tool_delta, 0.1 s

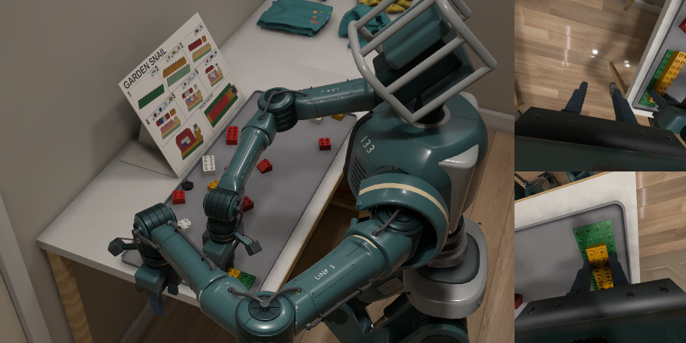R -79 1156 997, 0 100 1, -42 0 -91, 30. L -186 1046 830, 0 100 -1, 42 1 91, 46. Base. Camera 1188, 0 65 76, 100 1 0

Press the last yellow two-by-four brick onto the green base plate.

R499499513501500500489 L502499501500500500500 B500500500
